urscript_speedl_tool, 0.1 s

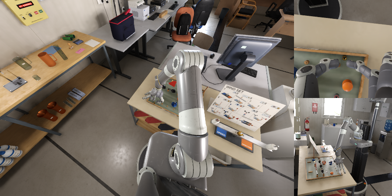R 84 875 512, -8 99 -15, -90 -1 44, 18, tips 0 -22 158, 30 122 160, 0 19 160, -30 124 157. Base. Camera 925, 0 85 53, 100 0 0

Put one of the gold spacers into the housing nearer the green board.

speedl(in_tool([0.000, 0.021, 0.001, -0.01, 0.04, 0.00]), a=5)
rq_move(224)
set_thumb([0.000, 0.000, 0.000])
set_index([0.000, 0.000, 0.000])
set_middle([0.000, 0.000, 0.000])
set_ring([0.000, 0.000, 0.000])
set_base([0.000, 0.000, 0.00])
